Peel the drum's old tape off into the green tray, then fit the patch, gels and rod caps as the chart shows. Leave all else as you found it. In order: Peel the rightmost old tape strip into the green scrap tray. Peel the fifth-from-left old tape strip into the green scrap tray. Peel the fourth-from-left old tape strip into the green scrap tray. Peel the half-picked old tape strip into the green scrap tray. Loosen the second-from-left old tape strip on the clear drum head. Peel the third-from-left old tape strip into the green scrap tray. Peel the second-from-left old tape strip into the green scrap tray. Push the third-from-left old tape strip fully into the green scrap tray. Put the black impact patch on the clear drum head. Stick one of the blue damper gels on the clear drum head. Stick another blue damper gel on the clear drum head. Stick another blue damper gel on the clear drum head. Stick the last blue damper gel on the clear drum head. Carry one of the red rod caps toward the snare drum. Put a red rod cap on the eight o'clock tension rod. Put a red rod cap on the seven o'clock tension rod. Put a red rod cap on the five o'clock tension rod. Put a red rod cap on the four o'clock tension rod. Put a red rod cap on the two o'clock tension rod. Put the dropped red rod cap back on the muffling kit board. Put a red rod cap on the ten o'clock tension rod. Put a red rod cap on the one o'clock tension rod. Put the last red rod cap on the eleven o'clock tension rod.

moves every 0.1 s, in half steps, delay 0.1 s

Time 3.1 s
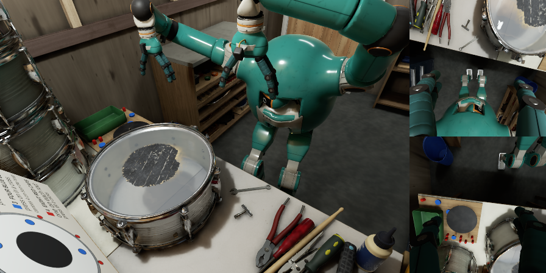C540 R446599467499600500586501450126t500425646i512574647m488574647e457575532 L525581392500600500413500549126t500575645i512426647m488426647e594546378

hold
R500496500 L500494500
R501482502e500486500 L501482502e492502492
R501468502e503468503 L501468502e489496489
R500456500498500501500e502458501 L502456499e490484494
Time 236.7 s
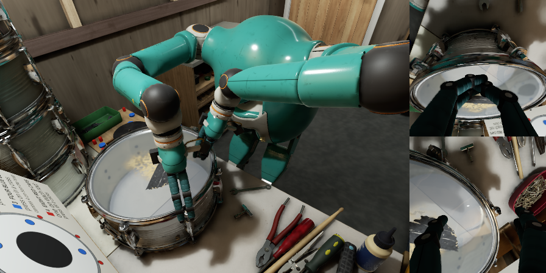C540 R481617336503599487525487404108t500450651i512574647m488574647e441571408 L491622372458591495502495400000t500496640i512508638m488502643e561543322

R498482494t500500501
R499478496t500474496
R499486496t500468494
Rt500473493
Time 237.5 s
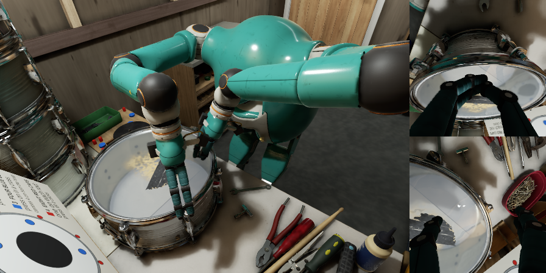C540 R481613336504598483524482405126t500426646i512574647m488574647e440569409 L491622372458591495502495400000t500496640i512508638m488502643e561543322

R489504507502520499500
R483502515500534500500
R477502521500546500500
R474502526502554499500e479492520
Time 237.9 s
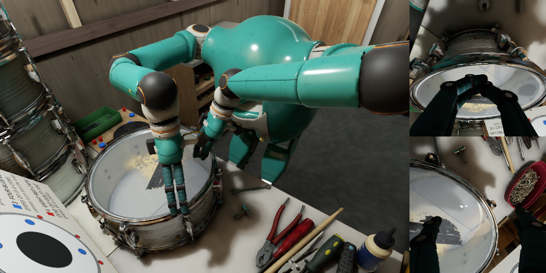C540 R479613338502598483510483402126t500425645i512574647m488574647e438569411 L491622372458591495502495400000t500496640i512508638m488502643e561543322

R471502529502560499500
R471500529502564499500
R471502529502564499500
R469500529502564499500
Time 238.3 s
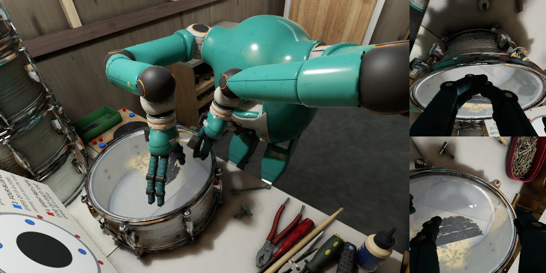C540 R473612345494598484466483407126t500425645i512574647m488574647e434568415 L491622372458591495502495400000t500496640i512508638m488502643e561543322

R469500529502564499500
R469502529502564499500
R471502529502562501500
R472502526502558501500e488484516
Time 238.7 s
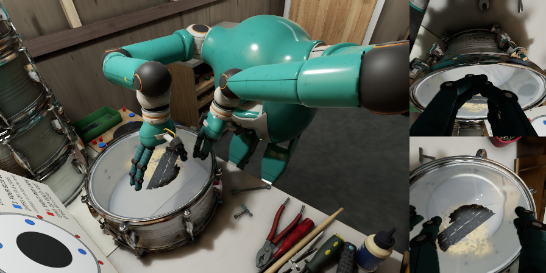C540 R466612352488599488427483434126t500425645i512574647m488574647e430568419 L491622372458591495502495400000t500496640i512508638m488502643e561543322

R477500521500550500500e490466515
R481500515500538500500e491476513
R488502509502526499500e496490507
R492502502e499498502
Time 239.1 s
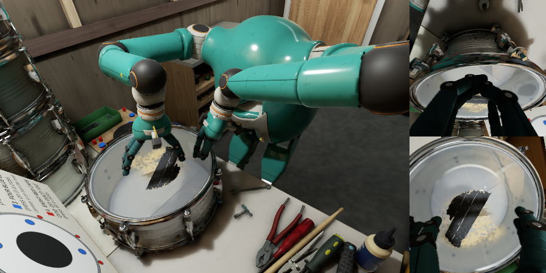C540 R461612358483598494407482468126t500425645i512574647m488574647e428563423 L491622372458591495502495400000t500496640i512508638m488502643e561543322

hold
R499504498500500500500
hold
hold
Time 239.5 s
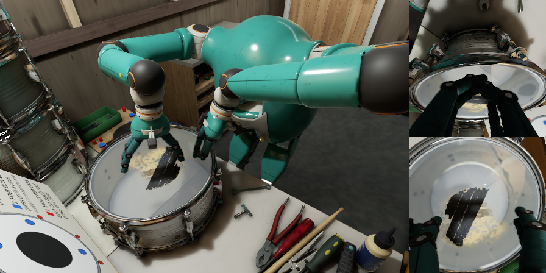C540 R460612358483598495406482471126t500425645i512574647m488574647e428563423 L491622372458591495502495400000t500496640i512508638m488502643e561543322

R499514498
R499524498
R499528498
R499526498
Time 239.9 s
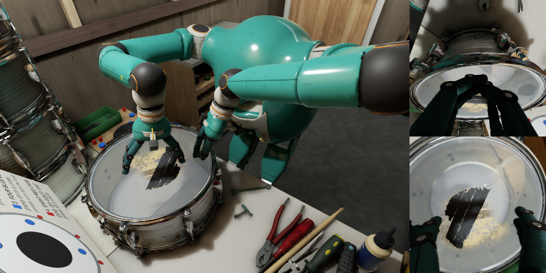C540 R461614358483598495406482471126t500425645i512574647m488574647e427565423 L491622372458591495502495400000t500496640i512508638m488502643e561543322

R499526498
R498522499
R498518499
hold
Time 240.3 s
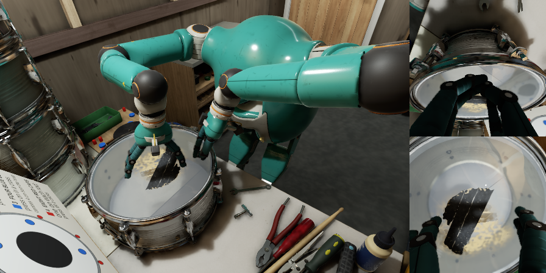C540 R461618358484599494406483471126t500425645i512574647m488574647e427567423 L491622372458591494502495400000t500496640i512508638m488502643e561543322

hold
hold
hold
R499520498
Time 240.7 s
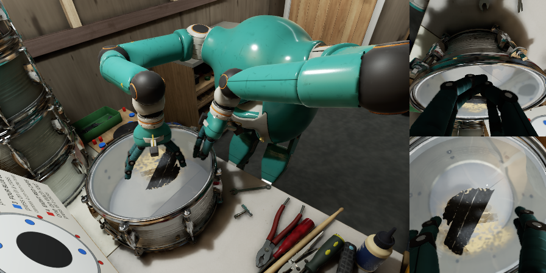C540 R461618358486599495406485470126t500425645i512574647m488574647e427567423 L491622372458591495502495400000t500496640i512508638m488502643e561543322

R499524498
R499526498t500501501
R500526500
R500526500
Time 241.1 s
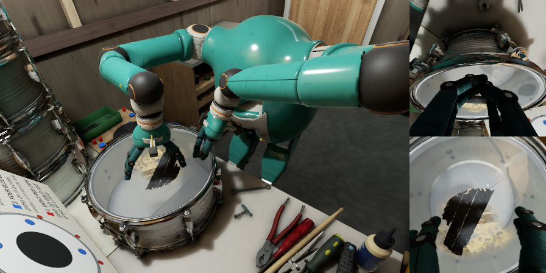C540 R460618358487599495405486470126t500424645i512574647m488574647e427568424 L491622372458591494502495400000t500496640i512508638m488502643e561543322

R502526499
R502526499t500503501
R499526498
R493528498t500504502
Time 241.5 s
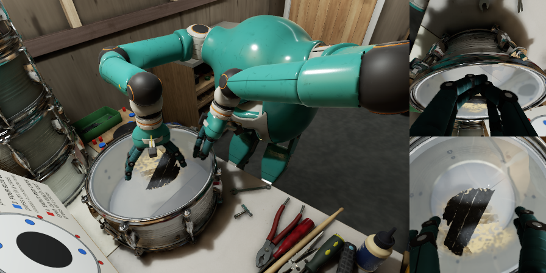C540 R460619358488599495405487470126t500423645i512574647m488574647e426568424 L491622372458591494502495400000t500496640i512508638m488502643e561543322

R486526495
R482526495t500506503
R479524493t500509504
R477524492t500512505
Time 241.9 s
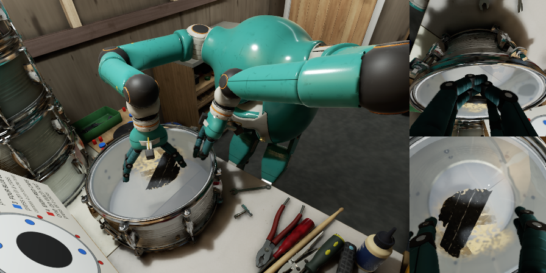C540 R458620357489599495405488470126t500416642i512574647m488574647e426569424 L491622372458591494502495400000t500496640i512508638m488502643e561543322

R475524492t500515507
R473524491t500520508
R469526492t500524510
R466526491t500528512
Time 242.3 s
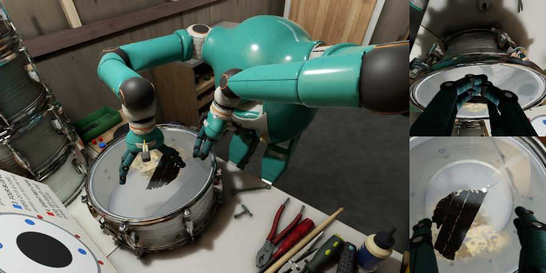C540 R456620356489599495406488469126t500410638i512574647m488574647e426569425 L491622372458590494502495400000t500496640i512508638m488502643e561543322

R464524491t500533513
R462526490t500538515
R460528490t500541515
R458528491t500545516
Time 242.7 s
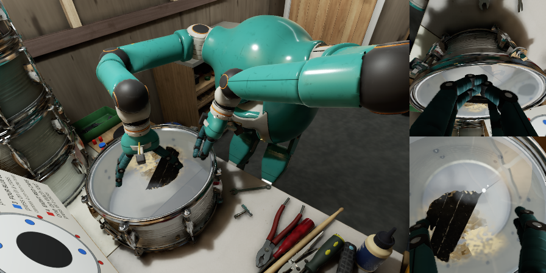C540 R454621355490599496406489469126t500408636i512574647m488574647e426570425 L491622372458590494502495400000t500496640i512508638m488502643e561543322

R456528489t500550516
Rt500554516 L503536497
hold
R463526494
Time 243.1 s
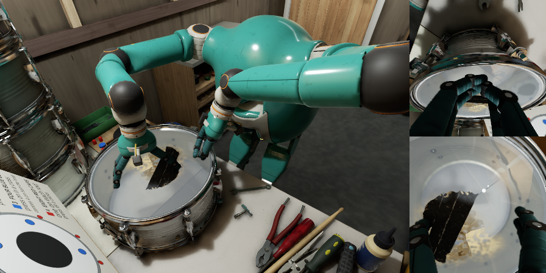C540 R453621355491600496406490468126t500408636i512574647m488574647e425570425 L491622372457590494502494400000t500496640i512508638m488502644e561544322

Rt500554516
hold
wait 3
R463528494
R456528491 Lt500503503i500493507m500503499
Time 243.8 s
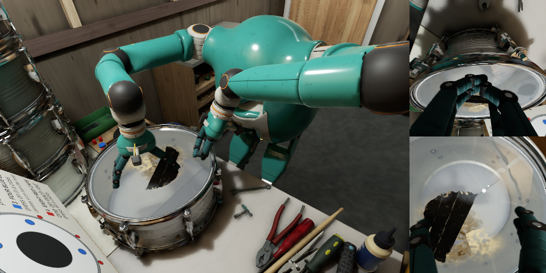C540 R452621355492600496406491469126t500409637i512574647m488574647e425570425 L491622372457590494501495400000t500495640i512508638m488499645e561544322

R451530489 Lt500498500i500497505m500508497
R447530488
R445528488 Lt500501502i500494506m500503498
R450528491497506519500 Lt500504504i500491507m500500499
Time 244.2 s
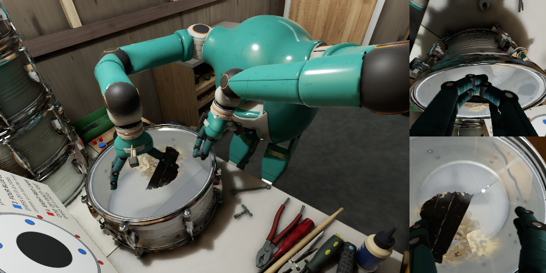C540 R451621354492600496406491468126t500406635i512574647m488574647e425571425 L491622373457590494502495400000t500496640i512509638m488501645e561544322

Rt500556517
Lt500505504i500490507m500499500
R459528495t500556517 Lt500508505i500488508m500497501
Rt500556517
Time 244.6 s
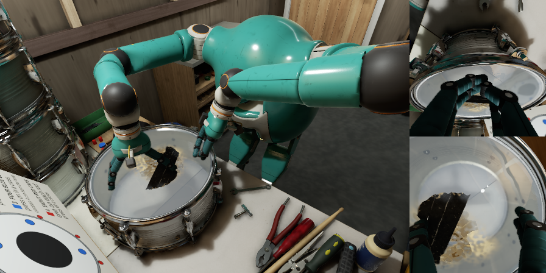C540 R449621354492600496405491469126t500406635i512574647m488574647e425571425 L491622372457590494502494400000t500496640i512508638m488499645e560543322

Lt500504504i500491507m500501500
Lt500498500i500496505m500506497
Lt500497500m500507497
hold
Lt500496499i500498504m500507496
Lt500497500i500497505m500506497
Lt500501502i500494506m500503499
Lt500504503i500491507m500499500
Lt500508505i500488508m500496501
hold
Lt500503503i500492507m500501500
Lt500500501i500494505m500504498
Lt500497500i500496505m500507497
Lt500493498i500499503m500509495
Lt500489495i500502501m500513493
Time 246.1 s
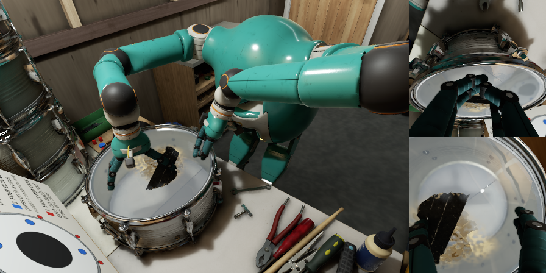C540 R449621354492600496405491469126t500406635i512574647m488574647e425570425 L491622372457590494502495400000t500495640i512508638m488501644e560544322

Lt500492496i500501502m500510494
Lt500499501i500496505m500504498
Lt500503503i500493507m500501500
Lt500509506i500487509m500495503
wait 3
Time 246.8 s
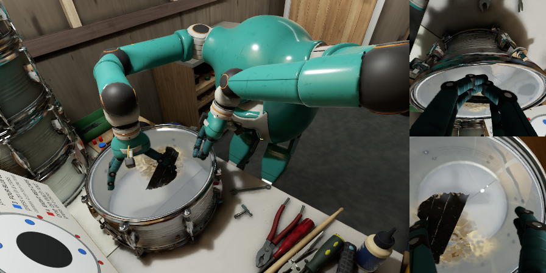C540 R449621354492600496405491469126t500407635i512574647m488574647e425570425 L491622372457590494502494400000t500497640i512509638m488499646e560543322

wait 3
Lt500507505i500489508m500500499
hold
Lt500508505i500488508m500498500
Lt500506504i500490507m500499500
Lt500504504i500491507m500501500
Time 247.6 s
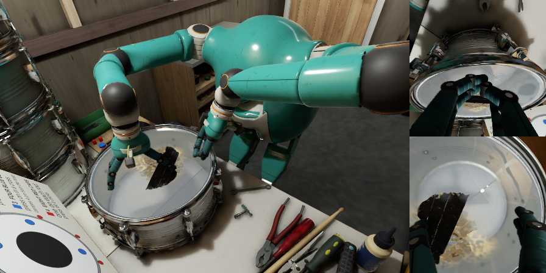C540 R449621354492600496405491469126t500407635i512574647m488574647e425570425 L491622373457590494501494400000t500495640i512509638m488500645e560543322

Lt500500502i500494506m500505498
Lt500499501i500495505m500505497
R461520494t500556516 Lt500502503i500493507m500502499
R459512495
R459504495t500556516 Lt500500501i500495505m500504498
R459498495 Lt500506504i500490507m500499500
R465498495 Lt500509505i500488508m500497501
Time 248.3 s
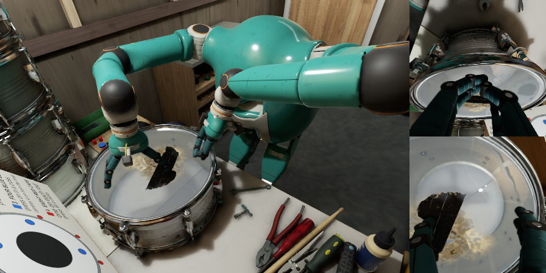C540 R447619353489599495405488470126t500423644i512574647m488574647e425569425 L491622372458590494501495400000t500496640i512509638m488500645e560543322

R478500496 Lt500504504i500491507m500501500
R484496496t500521503 Lt500497501i500496505m500507497
R491490496t500507501 Lt500496500i500497505m500508496
R497482497t500485500 Lt500500502i500495506m500505498
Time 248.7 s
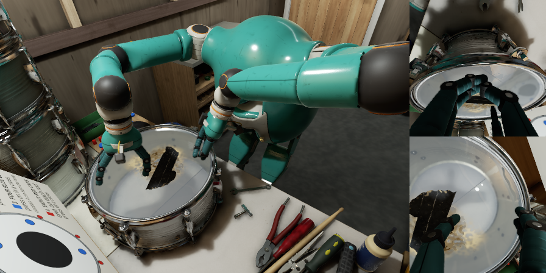C540 R443616353485599495406484471098t500459652i512574647m488574647e425568426 L491622372458591495502495400000t500495639i512508638m488500645e561543322

R499480498t500471496
Rt500472494 Lt500499501i500496505m500505497
R497500497t500481494 Lt500504503i500492507m500501499
Lt500508505i500489508m500498501
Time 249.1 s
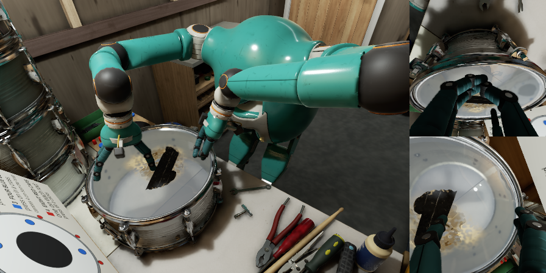C540 R443613353483598495406483471126t500431648i512574647m488574647e425565426 L491622372458591495502495400000t500495639i512508638m488500645e561543322

Rt500496498 Lt500506505i500490508m500499501
Lt500502503i500493507m500502499
hold
Lt500504504i500492507m500501499
R499504496 Lt500500502i500495506m500505498
Lt500497500i500497505m500507497
hold
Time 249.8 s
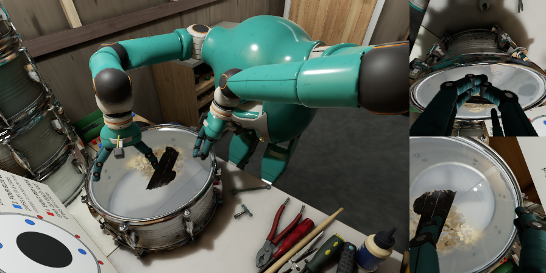C540 R443613353483598495406482471126t500425645i512574647m488574647e426565425 L491622372458591495502495400000t500495639i512508638m488500645e561543322

Lt500502503i500493507m500502499
Lt500504503i500492507m500501499
R503504497
R518504497500498500500
R536504496500494500500 Lt500500502i500495506m500504498
R555502495502492499500 Lt500497500i500496505m500506497
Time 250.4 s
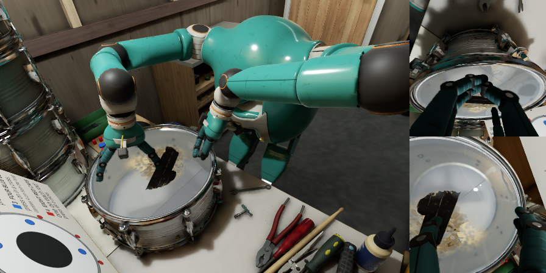C540 R446613353483598494406482470126t500425645i512574647m488574647e426566425 L491622372458591495502495400000t500496639i512509637m488500645e561543322

R559502494502492499500 Lt500495499i500498504m500508496
R548502495499494498500e514494484 Lt500493498i500500503m500509495
R530504496499496498500 Lt500492497m500510495
R512504497 Lt500495499i500499504m500508496
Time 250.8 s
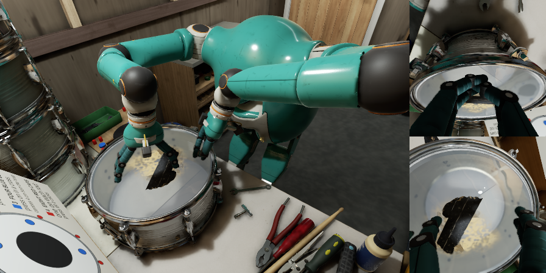C540 R458613352484598493408483465126t500425645i512574647m488574647e429565421 L491622372458591495502495400000t500495639i512508638m488501644e560543322

Lt500499501i500496505m500505498
Lt500510506i500488509m500495502
hold
hold
R497510497
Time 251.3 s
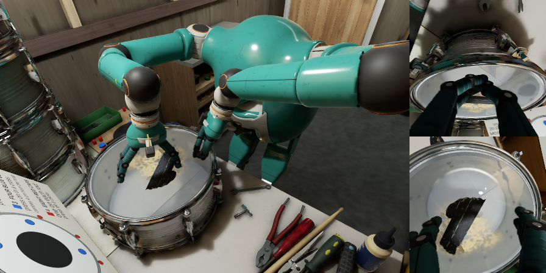C540 R459613352484599493408483464126t500425645i512574647m488574647e430565420 L491622372458591494502495400000t500496639i512509637m488499645e560543322

R497518497
R499522496
R499522498
R499522498 Lt500498501i500496506m500507497
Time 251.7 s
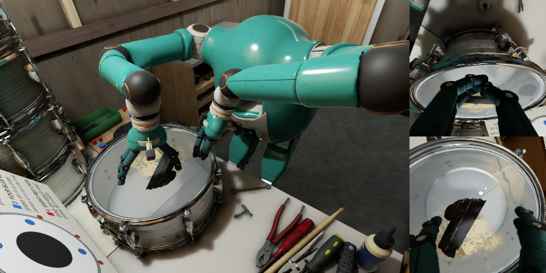C540 R459616352484599494408483464126t500425645i512574647m488574647e429567420 L491622373458591495502495400000t500495639i512509637m488499645e560543322

R497520497 Lt500493498i500500503m500511494
R499518496
Lt500499501i500496505m500505497
Li500495506m500504499
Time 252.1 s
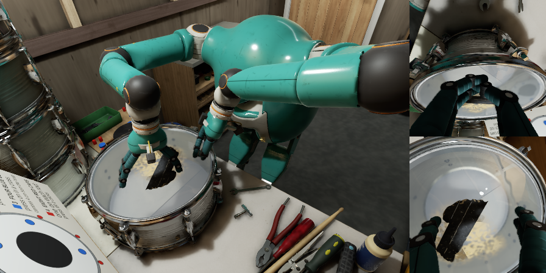C540 R459618352486599494408484464126t500424645i512574647m488574647e429568421 L491622373458591494502495400000t500495639i512509637m488501644e560543322

Lt500510506i500487509m500495502
Rt500501501
R499520498
R499524498
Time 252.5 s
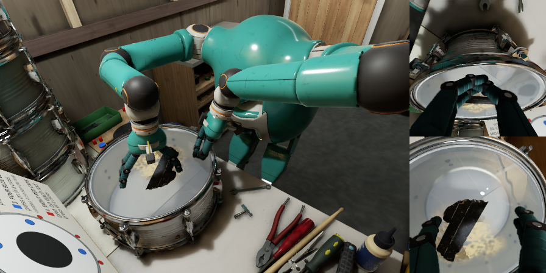C540 R459618352487599494408485464126t500425645i512574647m488574647e429568421 L491622373458591494502495400000t500496639i512509637m488500645e560543322

R499526498
R501526498
R501528498 Lt500497500i500497505m500508496
Rt500502501 Lt500488494i500504501m500515492
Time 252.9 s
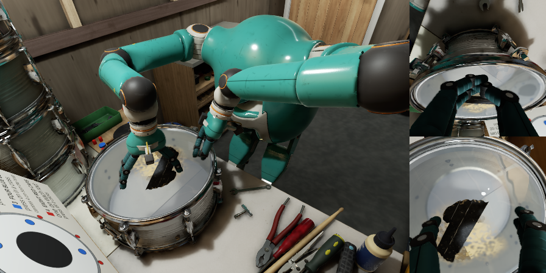C540 R459618352488599494408487464126t500424645i512574647m488574647e429569421 L491622373458591494501495400000t500496639i512509637m488499645e560543322

hold
R499526498t500503501 Lt500492497i500500503m500509495
R493526496 Lt500496499i500498504m500506497
R488526493t500504502 Lt500509506i500488509m500495502
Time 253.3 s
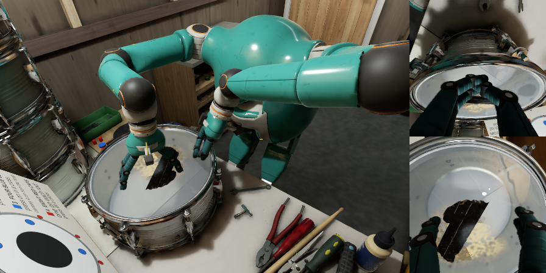C540 R458619352489599495408488464126t500423645i512574647m488574647e429569421 L491622372458591494502495400000t500495639i512509637m488502644e561543322

R483526492 Lt500510507i500487510m500494503
R481524491t500509504 L505532495
R476524490t500512505
R475524490t500515507 Lm500494503
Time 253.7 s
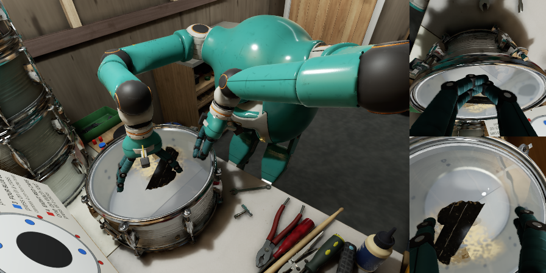C540 R456620351489599495408488463126t500415641i512574647m488574647e429570421 L491622373458591494502494400000t500496639i512509637m488502644e560543322

R472526489t500519509
R470526490t500524510
R470524488t500529513
R468526488t500534514
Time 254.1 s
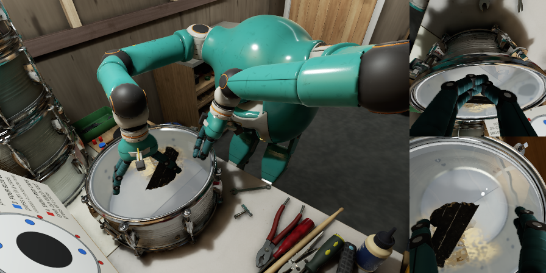C540 R454621350490599495408489463126t500408637i512574647m488574647e429570421 L491622372458591494501494400000t500496640i512509638m488502644e560543322

R463526487t500538515
R459528486t500542515 L503536495i500487509
R456528485t500547516
R455528486t500552517
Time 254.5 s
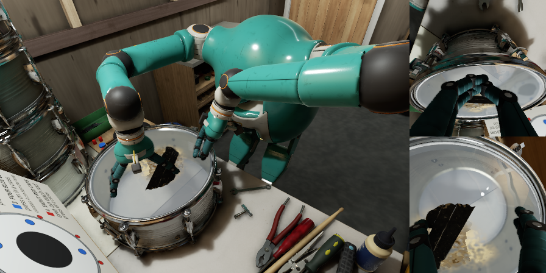C540 R452621349491599495408490462126t500406635i512574647m488574647e429571421 L491622372458590494501494400000t500496639i512509638m488502644e560543322

R457526487t500556518
hold
hold
Rt500555517
hold
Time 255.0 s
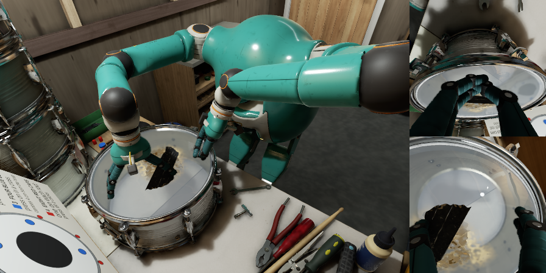C540 R450621348492600495408491462126t500407636i512574647m488574647e429571421 L491622372458590494501494400000t500496639i512509638m488502644e560543322

hold
Rt500554516
R467528493 L503536495
hold
R464530491
R459530488
R455530487
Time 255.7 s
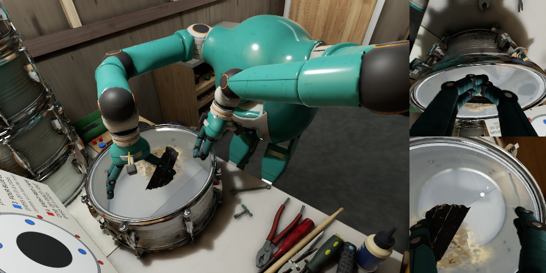C540 R450621348493600495408491462126t500409637i512574647m488574647e429571421 L491622373458590494501494400000t500496639i512509638m488503644e560543322

R453530488
R451530489
R449530487
R451530489t500555516
